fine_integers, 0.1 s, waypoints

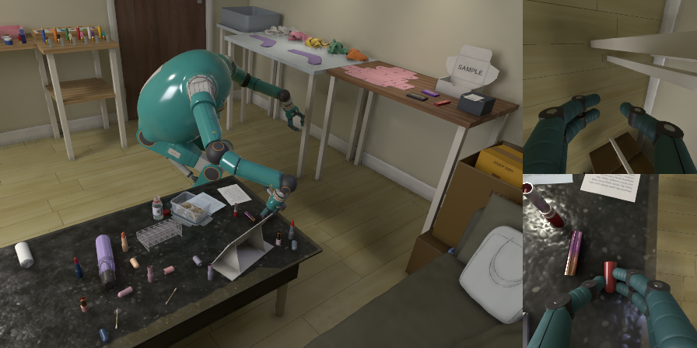R 466 -495 432, -31 30 -90, 59 80 6, 11, tips 0 -14 146, 12 12 147, -12 15 148. L 560 414 457, 47 19 -87, 67 56 48, 27, tips 0 23 145, 12 -21 146, -12 -21 146. Base. Camera 548 -1840 1438, -8 85 -51, 99 13 6
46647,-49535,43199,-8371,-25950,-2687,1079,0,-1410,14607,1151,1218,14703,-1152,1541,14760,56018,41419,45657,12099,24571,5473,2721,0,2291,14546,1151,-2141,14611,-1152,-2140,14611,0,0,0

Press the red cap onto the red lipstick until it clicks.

46516,-49577,43012,-8547,-25880,-2585,0,0,-784,14353,1152,898,14554,-1151,935,14547,56026,41419,45565,12186,24599,5506,2786,0,2359,14488,1152,-2175,14621,-1152,-2175,14620,3,-5,-2
